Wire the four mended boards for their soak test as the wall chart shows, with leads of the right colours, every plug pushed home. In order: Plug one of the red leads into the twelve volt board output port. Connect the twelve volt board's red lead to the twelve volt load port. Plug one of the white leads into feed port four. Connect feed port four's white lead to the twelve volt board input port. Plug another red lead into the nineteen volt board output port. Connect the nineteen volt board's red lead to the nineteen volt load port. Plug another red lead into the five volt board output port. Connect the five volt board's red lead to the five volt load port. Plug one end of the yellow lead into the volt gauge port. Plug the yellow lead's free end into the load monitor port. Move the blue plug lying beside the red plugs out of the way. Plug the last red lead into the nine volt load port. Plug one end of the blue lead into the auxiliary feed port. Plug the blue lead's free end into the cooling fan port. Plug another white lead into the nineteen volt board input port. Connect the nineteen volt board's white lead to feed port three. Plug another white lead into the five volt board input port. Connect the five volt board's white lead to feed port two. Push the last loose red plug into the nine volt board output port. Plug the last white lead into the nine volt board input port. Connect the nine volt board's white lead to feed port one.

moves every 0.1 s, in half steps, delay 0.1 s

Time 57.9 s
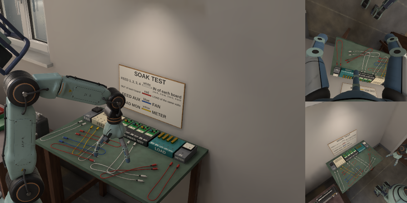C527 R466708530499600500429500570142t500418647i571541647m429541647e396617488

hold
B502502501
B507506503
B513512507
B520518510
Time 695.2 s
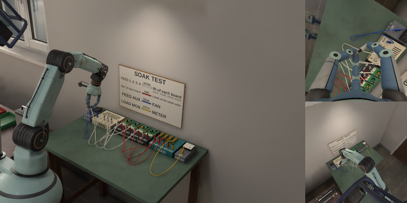C527 R411733683474597499562518576023t500491647i533519652m491504647e394637610

R516520598497558482500
R522532593497562482500
R527546588497566484500
R524562577496566486500
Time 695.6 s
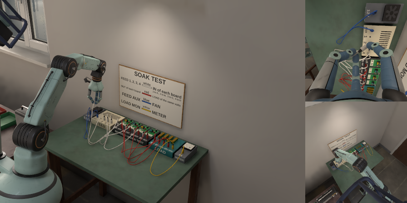C527 R415738705488599502591510540022t500491647i533519652m491504647e394649623

R522578560494566485500
R514582538494554487500
R505578517497538493500
R503556503498520496500
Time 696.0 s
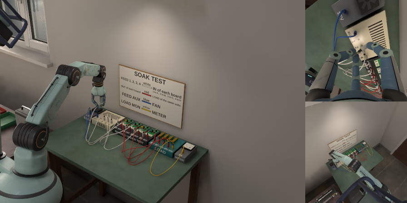C527 R419754716498600500600502497022t500491647i533519652m491504647e394665636

R502526499499508498500
hold
hold
R498496496505502487500
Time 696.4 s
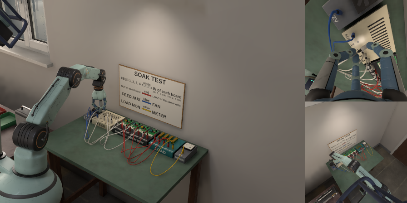C527 R419759716499600500600501491022t500491647i533519652m491504647e395669638

R494490492511504476500
R489484490515504474500
R490484491518502475500
R492486491520500476500
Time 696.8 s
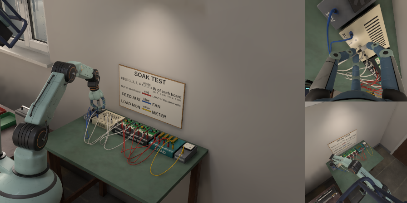C527 R418757715516598508598486488022t500491647i533519652m491504647e390660634

R493486488524498479500
R491486489526496484500
R493486488526494489500
R494486487528494494500
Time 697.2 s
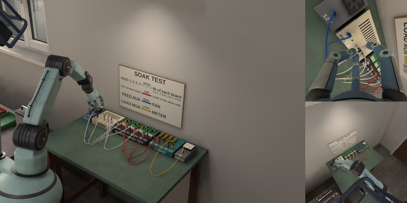C527 R417753713529592526596474486022t500491647i533519652m491504647e386649627

R494486487527494497500
R496490491517494499500
hold
hold
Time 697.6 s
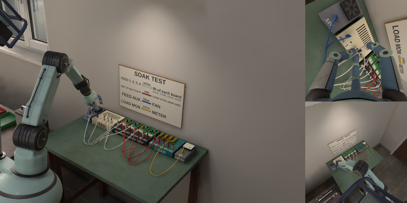C527 R415751711529586542596474486022t500491647i533519652m491504647e385642620

hold
R500500500
Ri504502501
Ri516509500
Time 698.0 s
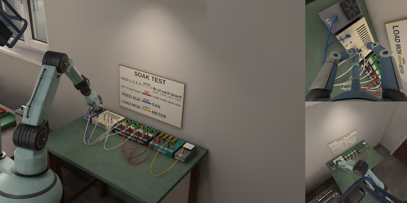C527 R416751711529586541596474486022t500491647i533519652m491504647e385642620

Ri516509500
Ri514508499
Ri508505497
Ri506504497
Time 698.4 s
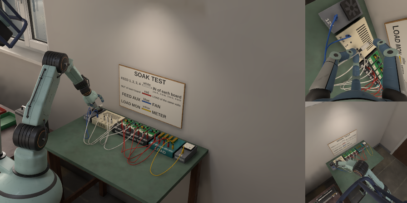C527 R416751711529586541596474486035t500492647i550528652m491505647e385642620

Ri506503496
hold
hold
Ri502501498
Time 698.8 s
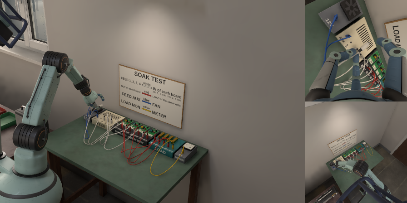C527 R416751712529586541596474486039t500492647i556532648m491505647e385642620

Ri501501499
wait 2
R499500498506498508500
R501500497513496516500
R503498497518494516500
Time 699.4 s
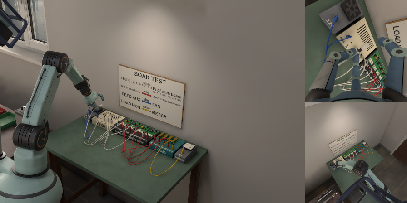C527 R415751711527586543596477486040t500492647i557533647m491505647e385641619

R503498497521494513500
R501500497521498508500
R501500497519498505500
R499500498517498499500
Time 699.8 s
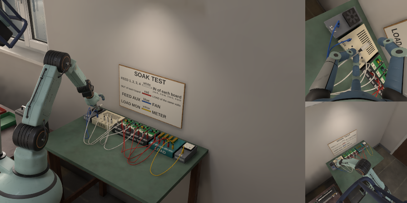C527 R416751711517581556598488487040t500492647i557533647m491505647e388640616

R498500496515502496500
R498502496516504491500
R499502498515504489500
R497500499513506486500
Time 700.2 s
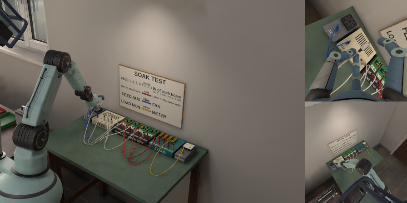C527 R416750711519573566598488485040t500492647i557533647m491505647e388639615

R497500499512506482500
R496500500508506479500
R496500500505508476500
R496500500502510473500
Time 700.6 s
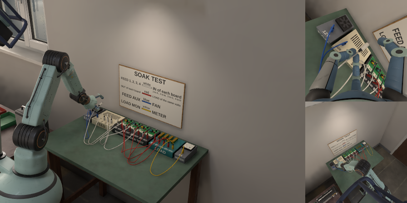C527 R415750711531564571595476480040t500492647i557533647m491505647e386640617

R496502500499510472500
R496502500498508481500
R498500501499504492500
R500500500
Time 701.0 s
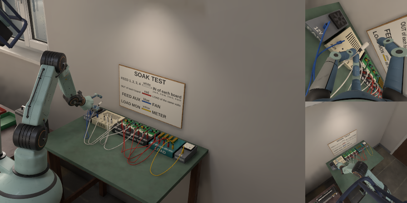C527 R415750711547557568588460474040t500492647i557533647m491505647e382642621

hold
hold
hold
R484504489500494496500
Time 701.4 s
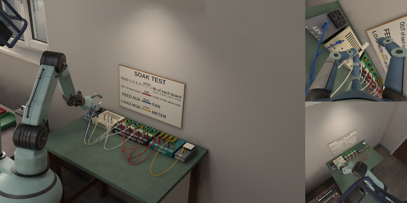C527 R415750711547556568587459473040t500492647i557533647m491505647e382642621

R468508477500486489500
R452512464501478487500
R440516456501472487500
R434518452502470488500
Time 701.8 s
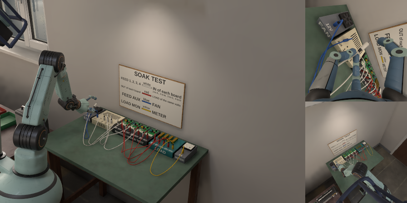C527 R407752705543553573586452484040t500492647i557533647m491505647e380641620

R433520450504468489500
R435528454504466494500
R433540455504464498500
R440560463505466507500
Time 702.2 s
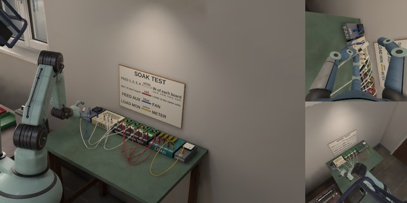C527 R392757695527549583584447504040t500492647i557533647m491505647e379642621

R451574473505470511500
R465580485506474513500
R477576492506480515500
R486560497505488511500
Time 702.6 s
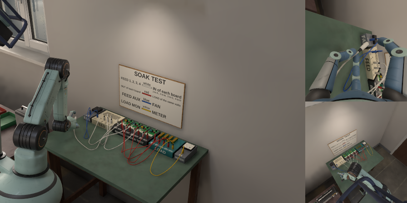C527 R381772690505546588586453520040t500492647i557533647m491505647e382654632

R491542499
R496522500
hold
hold
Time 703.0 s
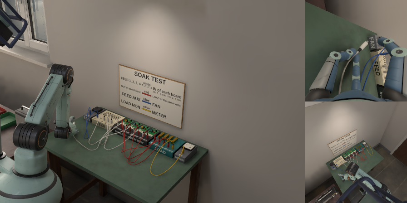C527 R379780690500545589587455522040t500492647i557533647m491505647e385665638

hold
Ri485491501
hold
Ri490495502
Ri493496503
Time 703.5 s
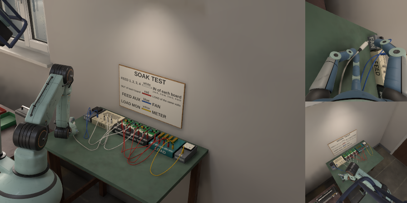C527 R379780690500545589587455522032t500492647i546527648m491505647e385665638

Ri493496502
Ri491495501
Ri490494500
Ri490494500
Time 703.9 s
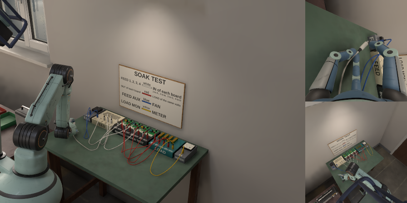C527 R379780690500545589587455522026t500492647i538522650m491505647e385665638

Ri490494500
Ri490494500
Ri490494499
Ri489494498
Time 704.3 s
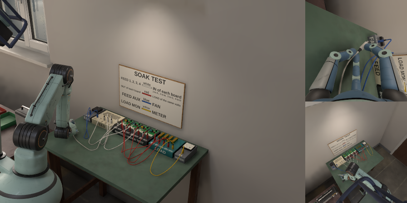C527 R379780690500545589587455522016t500492647i526515650m491505647e385665638

Ri494497497
Ri489494497
Ri490494498
Ri491495498
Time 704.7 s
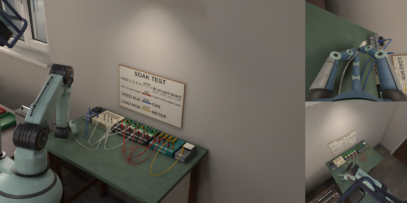C527 R379780690500545589587455522008t500492647i515509648m492505647e385665638

Ri493496498
hold
Ri497498499
hold
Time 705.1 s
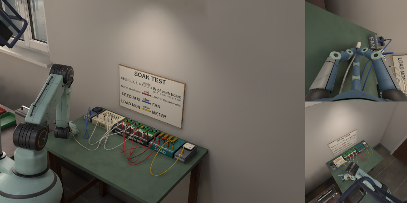C527 R379780690500545589587455522002t500491647i507504646m492505647e385665638

hold
hold
R499468503492500501500
R499434503482502503500
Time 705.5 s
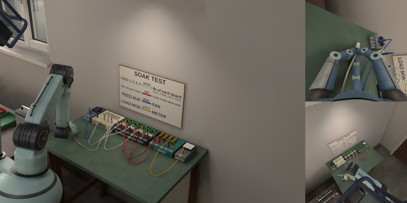C527 R379780690500545589587455522002t500491647i507504647m492505647e385665638

R500410500476504506500
R501402502473504507500
R502400506472506506500
R508400509472508506500
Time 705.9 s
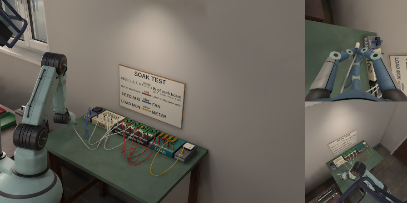C527 R379763690500559581589463527002t500491647i507504647m492505647e381641620

R526414519473512507500
R544432531473516507500
R554462540470518506500
R558484543470518506500
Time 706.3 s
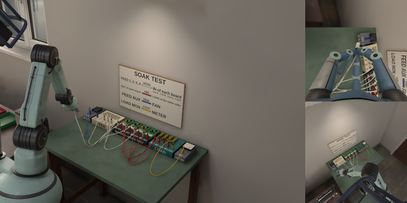C527 R385745694503574568593473525002t500491647i507504647m492505647e379628601

R559494542470520506500
R560498539473520507500
R562498539473520507500
R559498540473518507500
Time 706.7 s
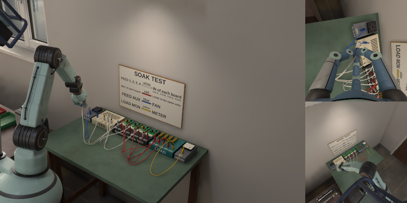C527 R397743702507587549597483516002t500491647i507504647m492505647e382631607

R559500542473520507500
R557506541473520507500
R553516538473520507500
R547528534473518509500
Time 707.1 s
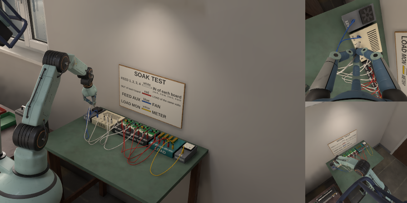C527 R410743711507596528600491505002t500491647i507504647m492506647e387642619

R535542526472516510500
R523552518473512509500
R511556510479508507500
R502552504486506504500
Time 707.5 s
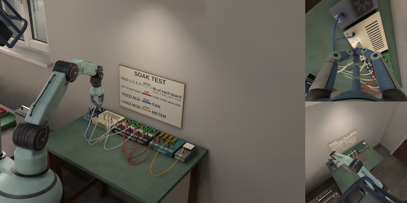C527 R418752716502600506600499494002t500491647i507504647m492505647e393661633

R500534500
hold
hold
R500500500
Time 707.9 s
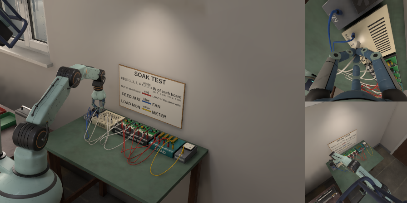C527 R419759716500600500600500491002t500491647i507504647m492505647e394669638

hold
hold
R497504497
R493508494
R496510495
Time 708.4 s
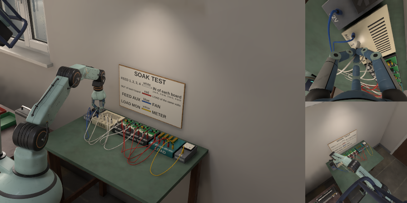C527 R418759716500600500600500491002t500491647i507504647m492505647e394668637

R499510498
R500506500
hold
hold
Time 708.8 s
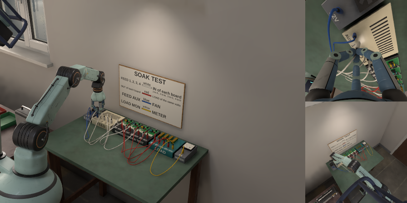C527 R418761715500600500600500491002t500491647i507504647m492505647e394668637

R501506497
R503512497
R503512497
R501508497
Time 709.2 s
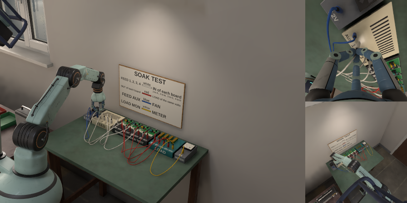C527 R418763715500600500600500491002t500491647i507504647m492505647e394668637

hold
hold
R497502499
R497502497
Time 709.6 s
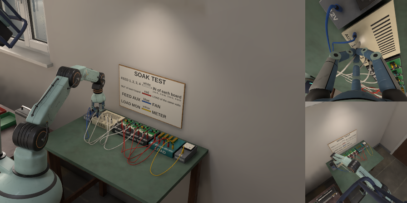C527 R418763715500600500600500491002t500492647i507504646m492505647e394668637

R497504499
hold
R501506502
R502510504
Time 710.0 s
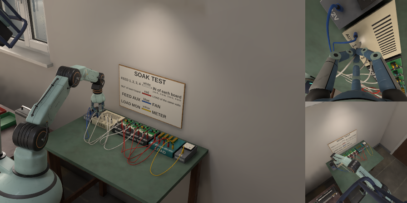C527 R418764714500600500600500491002t500492647i507504646m492505647e394668637

hold
Ri497498498
R503506507i495497497
R508506514i494496496
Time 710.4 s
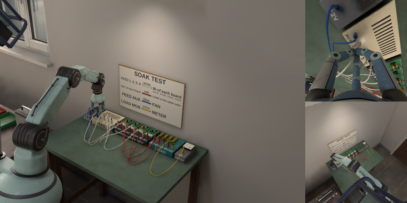C527 R418764714500600500600500491001t500492647i507504646m492505647e394668638

R510504518i493496495
R509504516i494496496
R507506510i497498498
Ri498499499
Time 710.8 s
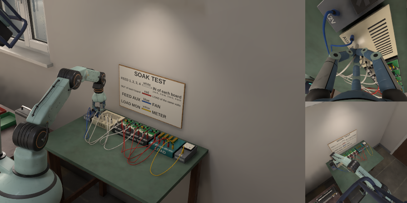C527 R419764717500600500600500491001t500492646i506504646m492506647e395672639

Ri499499500
hold
hold
R500506500498500501500
R499512498
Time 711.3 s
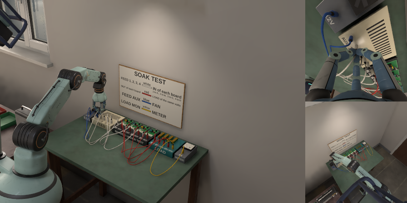C527 R420764718500600500600500491001t500492646i507504646m492506647e395673639

R497516499
R499514498
R500516500i497498498
R500518500i496496498m503496498
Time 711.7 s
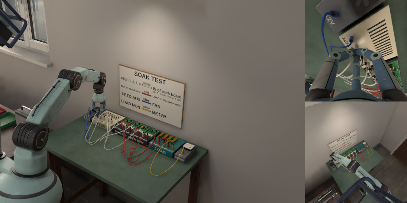C527 R419764718500600500600500491001t500492646i507504646m492506647e395673640

R500518500t500503499i495495497m505493497
Rt500505498i493495496m507491495
R502518499t500507498i492494495m509489494
R502520499t500508498i491494495m508488494
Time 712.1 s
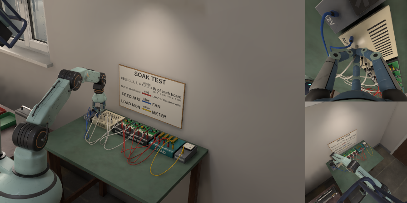C527 R419765718500600500600500491001t500492646i507503646m492506646e395674640

R500518500t500510497i490494495m508487494
R499516498t500510496i490494494m508486493
R499518498
R499520498
